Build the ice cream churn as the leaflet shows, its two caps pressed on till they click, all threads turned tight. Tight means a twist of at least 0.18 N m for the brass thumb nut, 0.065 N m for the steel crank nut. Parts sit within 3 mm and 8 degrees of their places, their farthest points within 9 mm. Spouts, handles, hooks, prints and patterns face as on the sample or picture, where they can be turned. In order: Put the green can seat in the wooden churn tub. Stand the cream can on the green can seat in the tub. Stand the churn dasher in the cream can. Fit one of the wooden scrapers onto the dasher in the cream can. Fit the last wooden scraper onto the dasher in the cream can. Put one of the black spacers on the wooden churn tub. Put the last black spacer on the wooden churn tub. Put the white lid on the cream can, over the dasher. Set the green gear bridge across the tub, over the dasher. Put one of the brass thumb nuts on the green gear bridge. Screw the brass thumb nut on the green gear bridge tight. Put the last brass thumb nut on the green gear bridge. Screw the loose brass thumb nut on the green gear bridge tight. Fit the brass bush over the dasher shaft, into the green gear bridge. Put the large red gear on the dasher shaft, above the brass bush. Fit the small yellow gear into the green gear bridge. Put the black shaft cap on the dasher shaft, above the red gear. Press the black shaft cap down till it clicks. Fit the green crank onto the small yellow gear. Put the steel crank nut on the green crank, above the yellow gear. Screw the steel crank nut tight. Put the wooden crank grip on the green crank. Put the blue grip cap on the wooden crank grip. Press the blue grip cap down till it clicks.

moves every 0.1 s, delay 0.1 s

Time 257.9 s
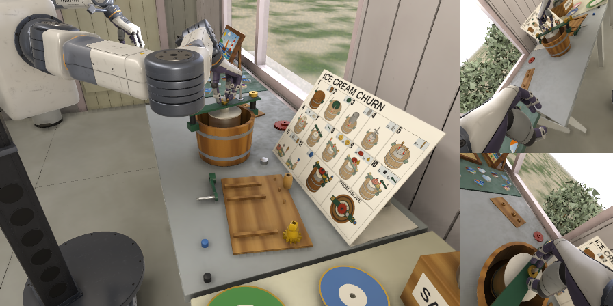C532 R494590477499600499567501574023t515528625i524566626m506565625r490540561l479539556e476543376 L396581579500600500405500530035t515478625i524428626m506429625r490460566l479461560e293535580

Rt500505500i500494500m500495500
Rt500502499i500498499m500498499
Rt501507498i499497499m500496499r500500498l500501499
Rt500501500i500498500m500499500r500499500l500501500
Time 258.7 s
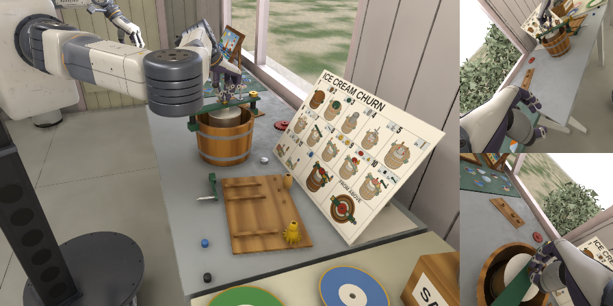C532 R494591477500600500567500574002t515538623i523555624m506556624r490540563l479539556e476543376 L396581579500600500405500530035t515478625i524428626m506429625r490460566l479461560e293535580

R500509500r500500497l501501498
R501510500l500501498
R501512500r500500497l500500498
R501513499m500499500r500501497l500500498
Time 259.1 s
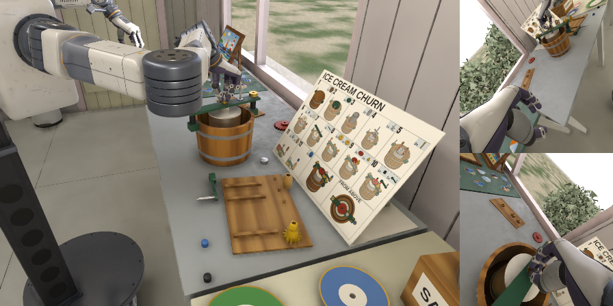C532 R494591477501600500567499574002t515538623i523554624m506555623r490540560l479540554e476543376 L396581579500600500405500530035t515478625i524428626m506429625r490460566l479461560e293535580

R501515499
R501515499
R501514499r500501499l500501499
hold
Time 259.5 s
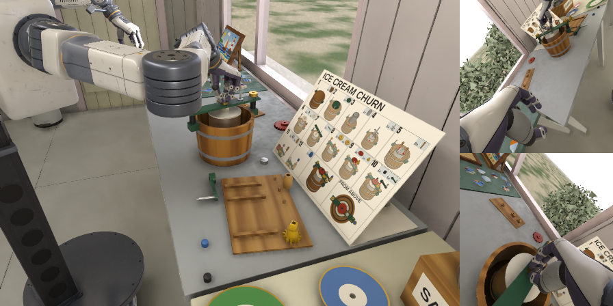C532 R494592478501600501567499574002t515538623i523554623m506554623r490541557l479540552e476544375 L395581579500600500405500530035t515478625i524428626m506429625r490460566l479461560e293535580

hold
Rm500499500r499501499l500501499
hold
Re502495502
Re502493502
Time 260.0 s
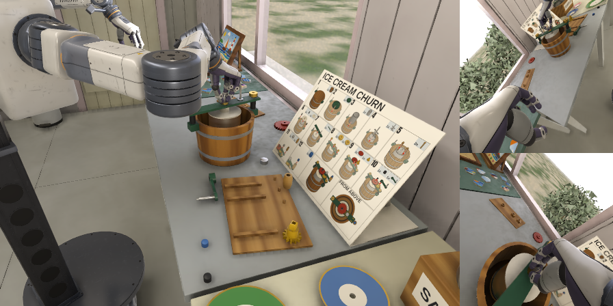C532 R494592477501600501567499574002t515538623i523554623m506554623r490542556l478542551e476544375 L395581579500600500405500530035t515478625i524428626m506429625r490460566l479461560e293535580

hold
Re502491502
Re502493502
Re502493502
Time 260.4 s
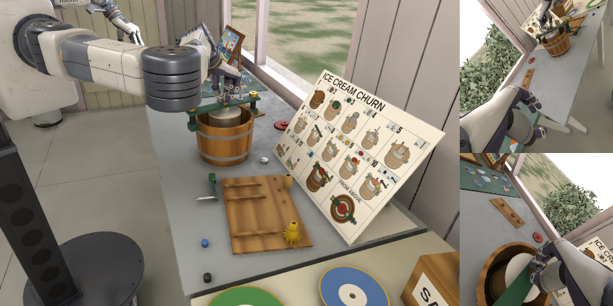C532 R494592478501600501567499574002t515538623i523554623m506554623r490542556l478542551e476542376 L395581579500600500405500530035t515478625i524428626m506429625r490460566l479461560e293535580

Re502494502
Re502494502
Re502494502
Re502494502
Re502494502
Re502494502
Re502494502
Re502494502
Re502494502
Re502494502
Re502494502
Re502494502
Re502494502
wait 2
R501505499t501505498
R501497499t500501500
R501486499t500498500i500501500m500501500
R500476500t500497500i500503500m500503500
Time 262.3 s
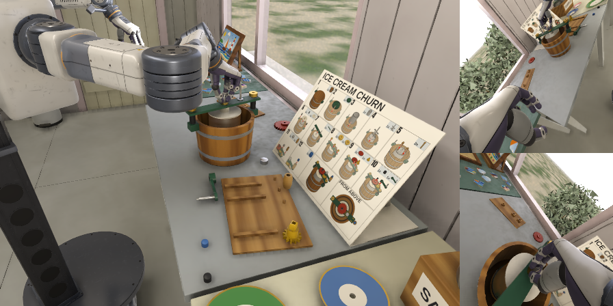C532 R494592477500600500567500574003t516537623i523554624m506554623r490542556l478542551e476541376 L396582579500600500405500530035t515478625i524428626m506429625r490460566l479461560e293535580

R499471500
R499474500t500498500m500503500r500500501l500500501
R500484500t500497501i501503501m500504501r500500503l501498503
Ri501504501m500504502r500499503l501497504
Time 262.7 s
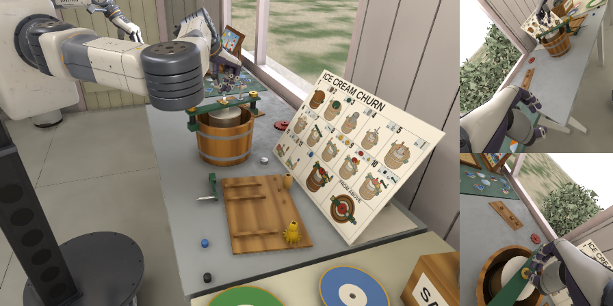C532 R494582477500600500567500574008t515534623i523557624m506558623r490542557l478542552e476540376 L396581579500600500405500530035t515478625i524428626m506429625r490460566l479461560e293535580

Rt500497501i501504501m500504502r500498507l500499504
Ri500503501r500499505l500500503
Rl500500503
Rr500500502 B500500497
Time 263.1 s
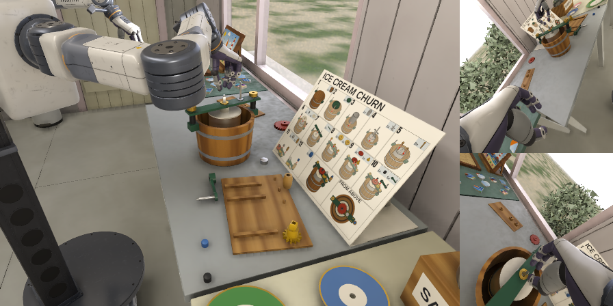C532 R494581477500600500567500574016t515531624i524562625m506562625r490540563l478540556e476540376 L396581579500600500405500530035t515478625i524428626m506429625r490460566l479461560e293535580

Rr500500502 B501501491
Rr500500502l501500501 B501502481
Rl501500501 B501503470
B502503458
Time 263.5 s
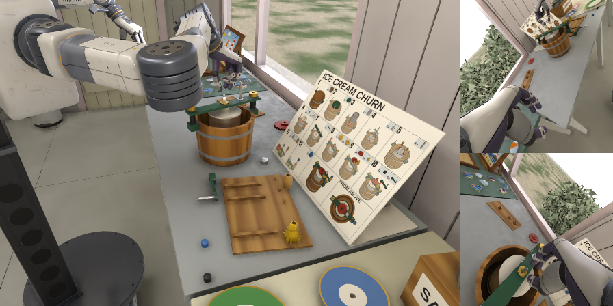C532 R495581473500600500570500571017t515531624i523562625m506562625r490540566l478540558e472540371 L400581578500600500406500533035t515478625i524428626m506429625r490460566l479461560e299535584

Rl500500501 B503504449
B502506441
B502507434
B503507427
